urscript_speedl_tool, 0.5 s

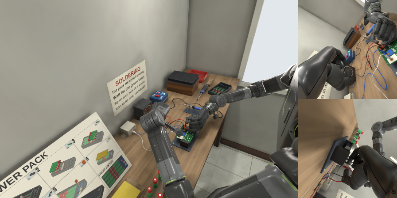R 149 630 658, -95 29 8, -5 11 -99, 7, tips 17 31 106, 18 63 108, 7 43 73, -10 40 64, -22 39 56. L 23 534 618, -13 86 49, -49 37 -79, 6, tips 17 -32 106, 18 -62 108, 6 -43 74, -10 -40 66, -22 -38 59. Base. Camera 1487, -4 56 83, 100 7 0

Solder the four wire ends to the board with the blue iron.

speedl(in_tool([-0.035, -0.028, -0.067, -0.05, 0.36, 0.25]), a=5) # right
rq_move(238) # right
set_thumb([0.000, 0.000, 0.000]) # right
set_index([0.000, 0.000, 0.000]) # right
set_middle([0.000, 0.000, 0.000]) # right
set_ring([0.000, 0.000, 0.002]) # right
set_little([-0.001, 0.000, 0.003]) # right
speedl(in_tool([0.000, -0.001, 0.000, 0.00, 0.00, 0.00]), a=5) # left
rq_move(241) # left
set_thumb([0.000, 0.000, 0.000]) # left
set_index([0.000, 0.000, 0.000]) # left
set_middle([0.000, 0.000, 0.000]) # left
set_ring([0.000, 0.000, 0.000]) # left
set_little([0.000, 0.000, 0.000]) # left
set_base([0.000, 0.000, 0.000])
